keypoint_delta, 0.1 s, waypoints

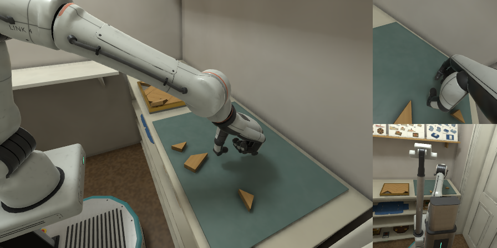R 154 431 408, -3 100 3, 93 2 36, 16, tips 24 40 155, 24 93 157, 9 62 106, -14 57 94, -31 55 84. Base. Camera 1326, 0 61 79, 100 0 0

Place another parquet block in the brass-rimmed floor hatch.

R520504357501501501514500487t500500499i500500500m500500500r500500500l500500500 B500500500
